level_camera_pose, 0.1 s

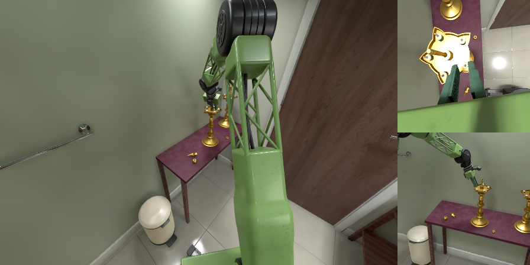R 116 454 934, 24 90 38, 84 0 -54, 20. Base. Head -9 35. Camera 1504, 0 58 81, 100 0 0
R529614484524590538584500446020 B500500500 E500500

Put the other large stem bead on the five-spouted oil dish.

R524617478520592535585501448020 E501500
